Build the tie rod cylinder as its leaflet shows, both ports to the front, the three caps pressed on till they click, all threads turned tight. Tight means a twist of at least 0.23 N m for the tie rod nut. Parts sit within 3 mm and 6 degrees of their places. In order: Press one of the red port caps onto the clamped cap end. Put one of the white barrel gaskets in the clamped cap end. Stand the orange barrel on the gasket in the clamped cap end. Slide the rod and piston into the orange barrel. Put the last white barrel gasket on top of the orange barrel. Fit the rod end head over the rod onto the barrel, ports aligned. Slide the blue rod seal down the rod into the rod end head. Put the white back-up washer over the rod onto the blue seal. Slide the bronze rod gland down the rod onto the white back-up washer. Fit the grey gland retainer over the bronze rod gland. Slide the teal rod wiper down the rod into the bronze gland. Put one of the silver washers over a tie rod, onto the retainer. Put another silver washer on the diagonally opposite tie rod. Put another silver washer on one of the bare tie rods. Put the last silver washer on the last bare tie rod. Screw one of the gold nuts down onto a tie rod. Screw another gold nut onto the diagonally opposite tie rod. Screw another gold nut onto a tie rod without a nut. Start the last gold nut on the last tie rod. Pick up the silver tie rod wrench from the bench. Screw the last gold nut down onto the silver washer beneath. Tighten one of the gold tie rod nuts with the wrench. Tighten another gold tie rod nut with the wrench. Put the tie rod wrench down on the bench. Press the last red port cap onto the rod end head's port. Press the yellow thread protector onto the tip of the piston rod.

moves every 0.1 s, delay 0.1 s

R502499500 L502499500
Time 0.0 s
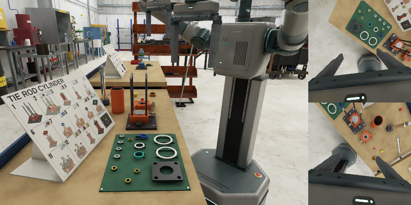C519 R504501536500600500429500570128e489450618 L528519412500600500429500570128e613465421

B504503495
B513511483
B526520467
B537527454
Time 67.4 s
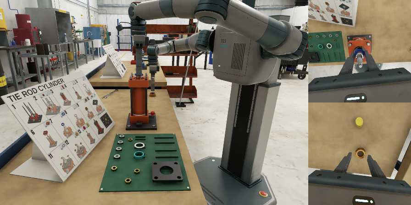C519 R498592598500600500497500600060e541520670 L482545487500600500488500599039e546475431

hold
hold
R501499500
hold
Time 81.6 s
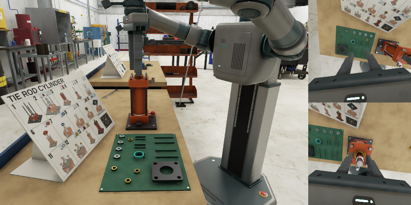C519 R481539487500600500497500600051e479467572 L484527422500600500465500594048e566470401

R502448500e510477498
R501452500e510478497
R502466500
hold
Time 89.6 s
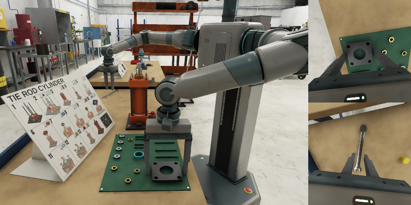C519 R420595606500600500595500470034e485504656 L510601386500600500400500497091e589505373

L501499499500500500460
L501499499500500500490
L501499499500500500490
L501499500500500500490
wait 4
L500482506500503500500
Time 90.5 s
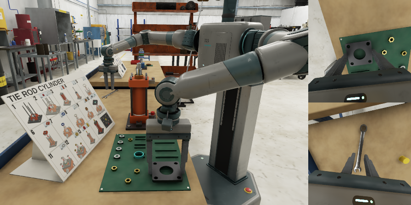C519 R420595606500600500595500470034e485504656 L509601386500600500400500497092e589505373

L497465515500507500500
L492449531500514500500
L488442546500520500500
L486440556500524500500
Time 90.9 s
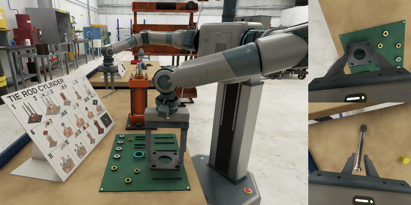C519 R420595606500600500595500470034e485504656 L508592391500600500400500506092e589501374

L484440561500527500500e472468514
L484441563500528500500e469467517
L484442563500528500500e466467520
L485442563500528500500e466468522
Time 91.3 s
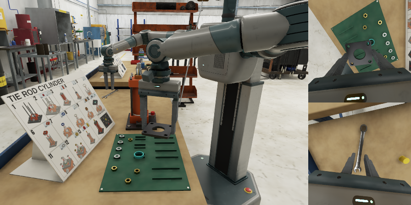C519 R420595606500600500595500470034e485504656 L502571412500600499407500538092e579489379

L484442563501528500500e464469525
L484442563501528500500e464470527
L484442563500528500500e464469530
L484442563500528500500e463470533
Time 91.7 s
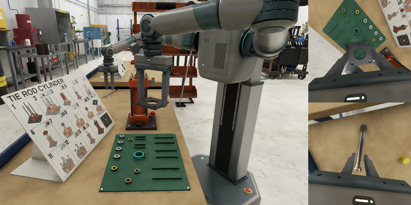C519 R420595606500600500595500470034e485504656 L497554432500600500423500564092e568479387

L484442564500528500500e463469537
L485443564500528500500e462471540
L484444565500528500500e463472543
L484448567500530500500e462475546
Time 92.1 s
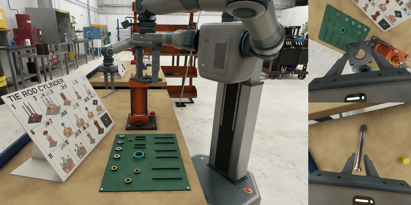C519 R420595606500600500595500470034e485504656 L491536452500600499446501584092e557469398

L482455570500531500500e460480550
L482469573500532500500e458487553
L482484573501532500500e459494553
L485504562501527500500e463506544
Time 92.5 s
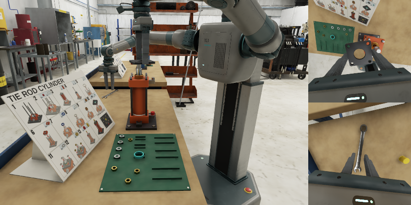C519 R420595606500600500595500470034e485504656 L485525474501600499478501597092e544463414

L489522547501521501500e470516531
L494536528500513501500e478523516
L498542513500507501500e485525506
L500532505e491519501
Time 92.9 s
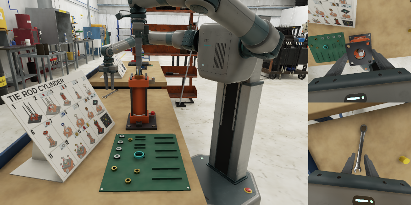C519 R420595606500600500595500470034e485504656 L482534486500600499496501600092e537469422

L502518502
hold
hold
hold
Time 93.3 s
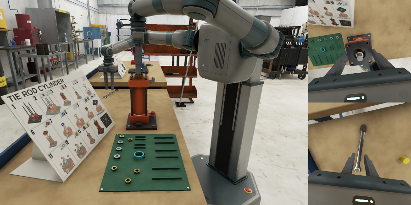C519 R420595606500600500595500470034e485504656 L482539487500600500497500600092e536471421

hold
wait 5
L502501499
L502506499
L502512499
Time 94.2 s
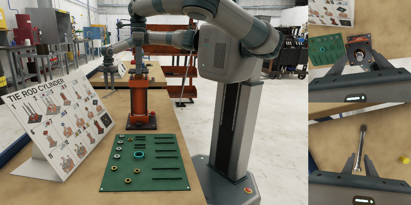C519 R420595606500600500595500470034e485504656 L482540487500600500497500600092e536472421

L502517499
L501518500
L501516500
L501511500
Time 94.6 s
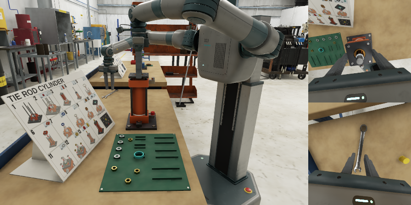C519 R420595606500600500595500470034e485504656 L482546487500600500497500600092e535475420

hold
L502501499
L502501499500500500500
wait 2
L502500499500500500510
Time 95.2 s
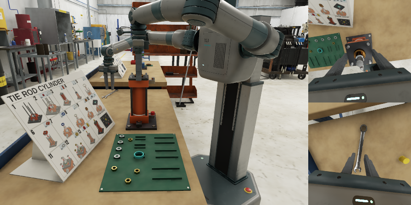C519 R420595606500600500595500470034e485504656 L482547487500600500497500600092e535476420

L502496499500500500509
L502481499
L501462499
L502445497e507471507
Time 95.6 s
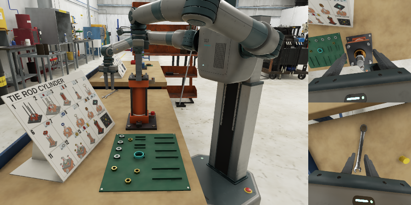C519 R420595606500600500595500470034e485504656 L482545487500600500497500600101e535474420

L502438491500499500460e511467505
L504447476500497500460
L504462460500495500477
L505484443500493500500
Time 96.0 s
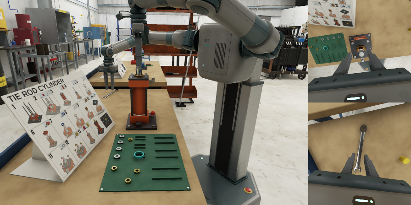C519 R420595606500600500595500470034e485504656 L482527483500600500495500600061e540465419

L506502432500491500500
L506520431500491500500
L506534435500492500500e523523462
L505543443499493500500
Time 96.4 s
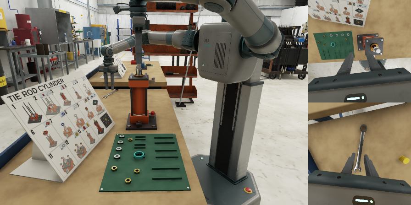C519 R420595606500600500595500470034e485504656 L483528463500600501486499599048e549469406

L505548449499494500500
R501499500 L505551453499494500500
L505552454500494500500
L504552455500494500500
